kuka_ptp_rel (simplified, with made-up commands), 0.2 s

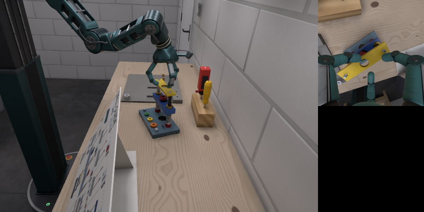R joints 29 41 77 31 -100 111, 573 -235 191, 3 -19 -98, -69 -72 11, 53, tips 0 -34 140, 31 18 140, -30 17 140. Torso joints 791. Base. Camera 499 -1008 547, 6 86 -51, 100 -4 4

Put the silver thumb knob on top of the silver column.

PTP_REL {A1 -0.01, A2 -0.55, A3 -0.12, A4 -0.06, A5 0.58, A6 -0.34}
GRIP(53.2)
SET_torso({t1 18.3})
